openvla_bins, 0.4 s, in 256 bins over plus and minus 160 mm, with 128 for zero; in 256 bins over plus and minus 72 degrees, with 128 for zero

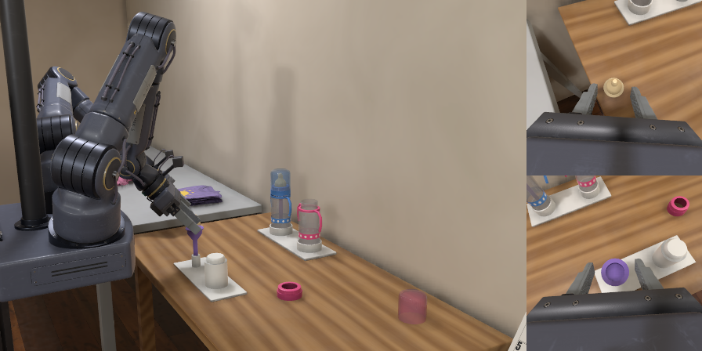R -172 122 1567, 68 69 24, 12 22 -97, 66. L -239 95 1891, 71 70 13, -4 23 -97, 54. Base. Camera 595, -2 -97 -23

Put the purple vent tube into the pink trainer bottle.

134 135 130 128 127 128 95 128 128 128 128 128 128 125 128 128 128
